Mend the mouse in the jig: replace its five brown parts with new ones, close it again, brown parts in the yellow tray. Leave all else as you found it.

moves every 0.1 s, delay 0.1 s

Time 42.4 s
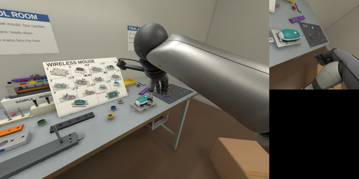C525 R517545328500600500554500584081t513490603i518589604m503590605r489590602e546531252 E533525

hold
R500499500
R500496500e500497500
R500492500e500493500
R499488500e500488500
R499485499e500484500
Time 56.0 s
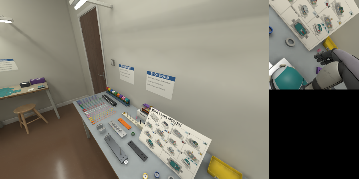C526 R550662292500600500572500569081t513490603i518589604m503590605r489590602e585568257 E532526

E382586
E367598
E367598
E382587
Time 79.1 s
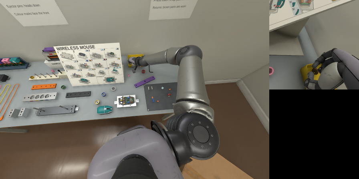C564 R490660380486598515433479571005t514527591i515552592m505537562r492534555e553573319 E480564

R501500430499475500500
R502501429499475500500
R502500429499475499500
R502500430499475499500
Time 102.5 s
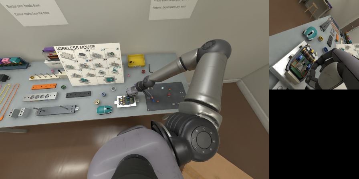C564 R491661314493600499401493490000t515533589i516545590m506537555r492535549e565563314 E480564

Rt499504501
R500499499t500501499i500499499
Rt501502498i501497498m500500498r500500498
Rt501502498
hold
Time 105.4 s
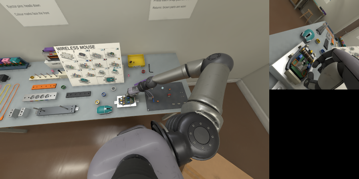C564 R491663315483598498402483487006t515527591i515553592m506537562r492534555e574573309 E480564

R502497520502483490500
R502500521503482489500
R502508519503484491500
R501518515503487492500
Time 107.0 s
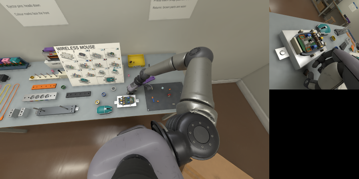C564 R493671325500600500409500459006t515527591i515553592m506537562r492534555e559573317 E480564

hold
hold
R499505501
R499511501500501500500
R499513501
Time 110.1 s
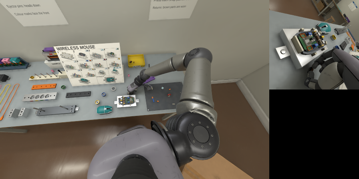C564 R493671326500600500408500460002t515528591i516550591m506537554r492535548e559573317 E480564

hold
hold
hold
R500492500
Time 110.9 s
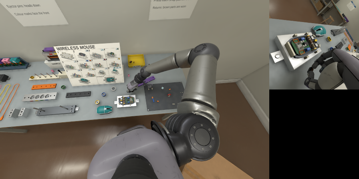C564 R493663326500600500408500462002t515528591i516550591m506537554r492536548e561568316 E480564

R502488528499518502500
R503495534499522503500
R504499537499523503500
R503500537500524503500
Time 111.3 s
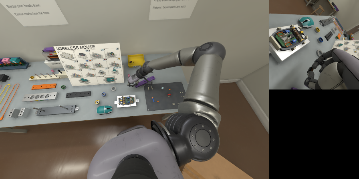C564 R494660335498600499402498479002t515528591i516550591m506537554r492536548e564566315 E480564

R503499537500524502500
R503499537501524502500
R503499537501523503500
R503500537501523503500
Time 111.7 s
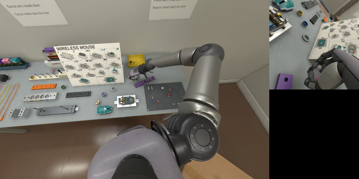C564 R495660350495600500401495512002t515528591i516550591m506537554r492536548e564568315 E480564

R503499537501524503500
R503499536501524502500
R503499536502524502500
R503499536502523502500t501505498i500497499
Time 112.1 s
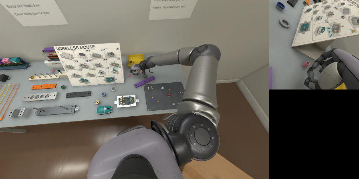C564 R496660363492600503408491539002t515528591i516550591m506537554r492536548e562569316 E480564

R503499537502524503500
R503499537502524502500
R503500536503524502500
R503499536503523502500
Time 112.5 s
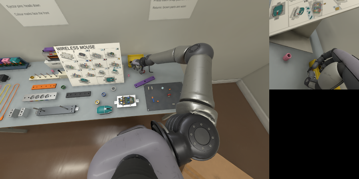C564 R497660376490599507424488564002t515529591i515550592m506537554r492536548e557569318 E480564

R503499536503524502500
R503499536503524501500
R503500536503524501500
R503499536503524501500
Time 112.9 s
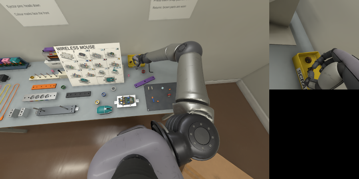C564 R498660390491599513445484582002t515529591i515550592m506537554r492536548e548569320 E480564

R503500536503523501500
R503504533503522500500
R501510529503519500500
R499518520502513500500
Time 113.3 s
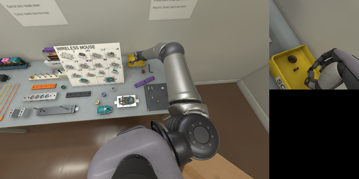C564 R500661402494598518470481594002t515529591i515550592m506537554r492536548e534572322 E480564

R498526511502507500500
R499528503501503500500
R500524500
R500514499
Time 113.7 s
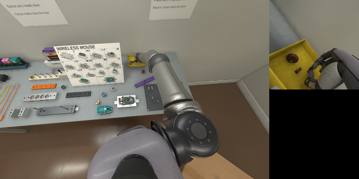C564 R500670407496598520479480596002t515529591i515550592m506537554r492536548e524584320 E480564

R499506498
hold
hold
R500499499
hold
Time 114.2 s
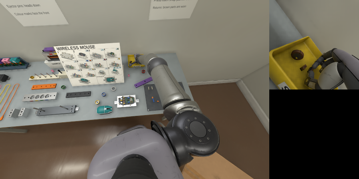C564 R500673407496598520479479596002t515529591i515550592m506537554r492536548e523589319 E480564

hold
Rt501503498
Rt500501500i500499500
Rt500499500i500501500
Rt500498500i500502500
hold
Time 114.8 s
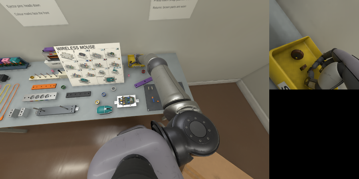C564 R500673407496598520479480596002t515529591i515550592m506537554r492536548e523589319 E480564

Ri500502500m500500503r500499503
R500497499m500500505r500499504
R500491499m500499506r500499505
R500483499m500500505r500499504
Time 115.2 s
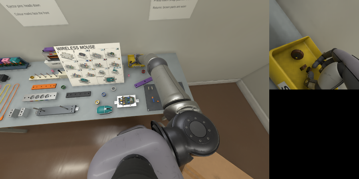C564 R500673407496598520479480596005t515527591i515552592m506537556r492535550e523589319 E480564

R499478499r500499503
R499477499m499500502
R500484499r500500501
R500491499
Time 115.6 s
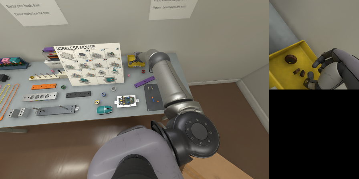C564 R500667407496598520479479596005t515527591i515553592m506537561r492534555e524581321 E480564

hold
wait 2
Rt499499501i499501502
Rt500493507i498508508
Rt499480513i497522513
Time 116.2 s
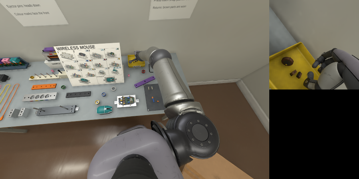C564 R500665407496598520479479596005t515527591i515553592m505536562r492534555e524579321 E480564

Rt500470512i498531510
Rt499470506i500527504
Rt498480501i501516499
Rt498490499
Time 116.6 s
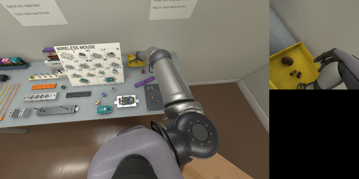C564 R500665407496598520479480596047t514500604i512583605m505536562r492534555e524579321 E480564

hold
hold
R500492499t500511501i500492501
R500485497i500488501
R499482489t500513501i500488501
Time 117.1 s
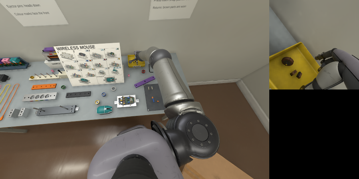C564 R500664407496598520479480596058t512492604i513587604m505536562r492534555e524579321 E480564

R497484477499501500500t500511500i500492499
R495488460498502500500t500511500i500491499
R494492445497502499500t500512500i500489500e513458497
R493495435496502499500t500502500i500497500
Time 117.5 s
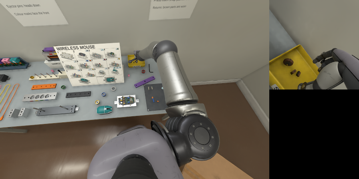C564 R499659400496598519480480596035t512507605i513573605m505536562r492534555e527568321 E480564

R492496430496502499500t500506500i500494500m501500498r500500499
R492497430495502499500t500502500m500500501r500500501
R492498430495502499500m500500501
R493498430496502499500r500500501
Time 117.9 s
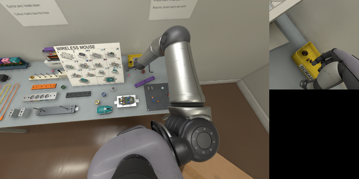C564 R497658377497599515483485597024t512514605i513565605m505536561r492534555e531555319 E480564

R493498430496503499500t500505499i500494499m500500499r500500499
R493498430496503499500t500502500i500498500m500501500r500500499e497488496
R493498430495502499500t500507499i500494499m500500498r500500498
R493498431496502500500t500499500i500502500m500500501r500500501
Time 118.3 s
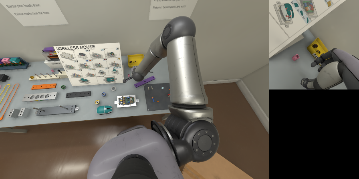C564 R495657356498599511485489598020t513516604i513561605m505536562r492534555e530548317 E480564

R493499431496502500500r500500501
R492499432496503499500
R493499433496503499500
R494500440496502499500
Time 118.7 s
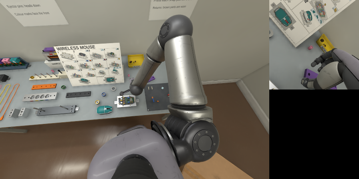C564 R493657329499600506488494599020t512517604i513562605m505536562r492534556e526548317 E480564

R495501450497501500500
R496505468498501500500
R498509483
R499508494
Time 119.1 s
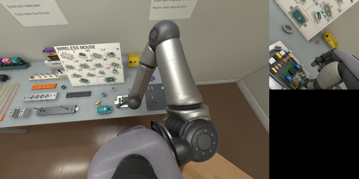C564 R492657311500600503490497599021t512516604i513563605m505536563r492534556e519551317 E480564

R499504498
hold
hold
R499504500
